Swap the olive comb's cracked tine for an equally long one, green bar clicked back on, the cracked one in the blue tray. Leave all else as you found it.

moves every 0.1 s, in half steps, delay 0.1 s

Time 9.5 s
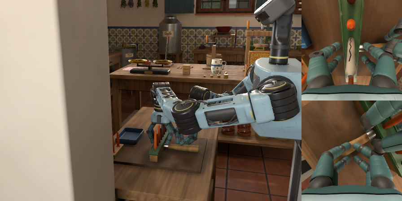C516 R535637553465590473430494571003t520491630i519510631m481511631r481490631e606610618 L512634555500600500597500474050t519533631i519467631m481467631r481533631e531583481

R500532503i500499501
Rt498498501i500500501m500497499r500501499
Rt498503499i500493498m500490496r500508496
Rt498508497i500485494m500483492r500516492 L497500500
Rt498514494i500478489m500478487r500522488
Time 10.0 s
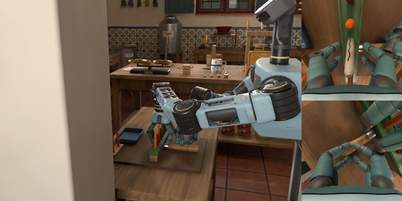C516 R535637553463589472430493571004t520491629i519511630m481506630r481494629e607610619 L512634555500600500597500475050t519533631i519467631m481467631r481533631e531583481

Rt498517492i500473485m500475484r500524485
Ri500473485r500524485
Rt498513494i500475487m500477485r500523486 L494500503
Rt498510495i500478489m500478486r500522487
Rt498508497i500480491m500479487r500520488
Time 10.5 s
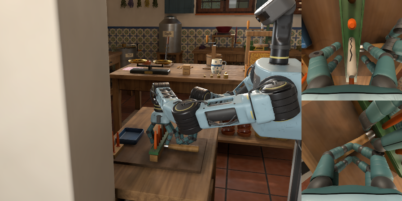C516 R535638553463589473431493572000t521497626i519508627m481505629r481495629e607610619 L511634555500600500597500475050t519533631i519467631m481467631r481533631e531583482

Rt498507497
Ri500481491m500480488
Rr500519488
hold
Lt500495500i500505500m500505500r500495500
L500502500
Lt500495500i500505500m500505500r500495500
Lt500495500i500505500m500505500r500494500
Lt500495500i500505500m500505500r500494500
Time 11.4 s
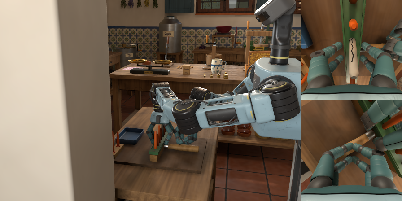C516 R535638553463589473431493572000t521497626i519508627m481505629r481495629e607610619 L511634556500600500597500475042t519529631i519471631m481471631r481529631e531583482

L500500500t500499500i500506500m500506500r500498500
L500500500t500501500i500506500m500506500r500500499
Lt500489497i500516495m500516495r500482495
L500498500t500474490i500535483m500535483r500462483
L501490499t500464481i500548467m500548467r500449466
L500482500t500465481i500548466m500548466e496486499
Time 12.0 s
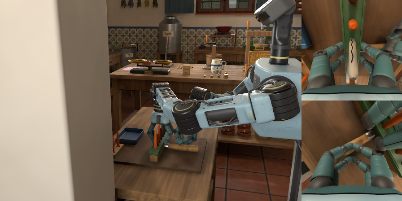C516 R535638553463589473431493572000t521497626i519508627m481505629r481495629e607610619 L511635556500600500597500475031t519524630i519477631m481477631r481524631e531583482

L500472500t500466482
L500468500
L500474500
L500480500
hold
